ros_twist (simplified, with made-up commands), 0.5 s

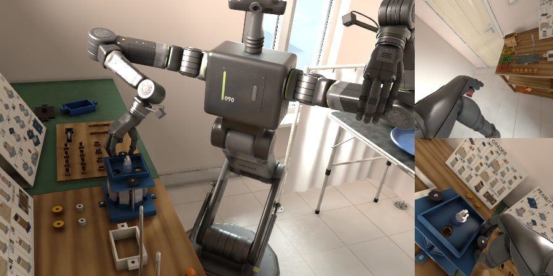R 403 -273 133, -1 -1 -100, 83 -56 0, 36, tips 15 21 124, 24 72 125, 7 72 125, -9 40 66, -22 39 60. L 420 396 477, 0 0 -100, -100 0 0, 96, tips 15 12 123, 21 -106 124, 4 -106 125, -13 -107 122, -28 -104 102. Base. Camera 1345 380 816, -82 -32 -47, -40 91 8

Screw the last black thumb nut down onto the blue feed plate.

right_twist: {linear: {x: 0.000, y: 0.000, z: 0.000}, angular: {x: 0.00, y: 0.00, z: 0.00}}
right_gripper: {position: 0.021}
right_thumb: {thumb_x: 0.001, thumb_y: 0.011, thumb_z: 0.000}
right_index: {index_x: -0.001, index_y: -0.016, index_z: 0.000}
right_middle: {middle_x: 0.000, middle_y: -0.017, middle_z: 0.000}
right_ring: {ring_x: 0.000, ring_y: 0.000, ring_z: 0.000}
right_little: {little_x: 0.000, little_y: 0.000, little_z: 0.000}
left_twist: {linear: {x: 0.000, y: 0.001, z: 0.000}, angular: {x: 0.00, y: 0.00, z: 0.00}}
left_gripper: {position: 0.096}
left_thumb: {thumb_x: 0.000, thumb_y: 0.000, thumb_z: 0.000}
left_index: {index_x: 0.000, index_y: 0.000, index_z: 0.000}
left_middle: {middle_x: 0.000, middle_y: 0.000, middle_z: 0.000}
left_ring: {ring_x: 0.000, ring_y: 0.000, ring_z: 0.000}
left_little: {little_x: 0.000, little_y: 0.000, little_z: 0.000}
cmd_vel: {linear: {x: 0.000, y: 0.000}, angular: {z: 0.000}}
